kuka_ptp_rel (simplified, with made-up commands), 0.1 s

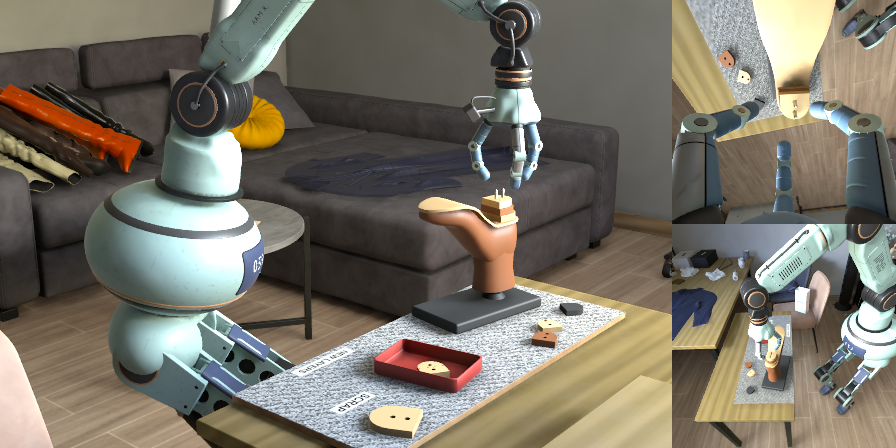R joints 12 21 89 2 59 -115, 499 -103 250, -1 0 -100, -21 98 0, 61, tips 0 -40 146, 35 21 146, -30 18 146. Torso joints 150. Base. Camera 446 -1724 636, -14 95 -28, 99 14 -1

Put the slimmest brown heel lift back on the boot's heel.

PTP_REL {A1 1.40, A2 2.54, A3 -3.17, A4 0.30, A5 0.67, A6 0.67}
GRIP(66.4)
